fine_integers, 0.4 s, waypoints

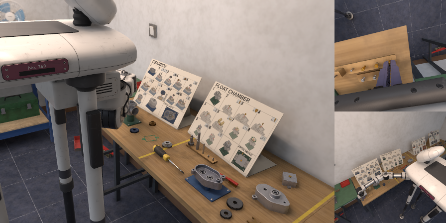R 490 637 24, 0 0 -100, -1 100 0, 5. Base. Camera -163 -848 753, 56 71 -43, 80 -60 6
48996,63667,2438,-125,31414,-35,468,0,0,0

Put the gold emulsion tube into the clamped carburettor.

52017,54937,13350,-126,31416,-33,535,4,-1,-1
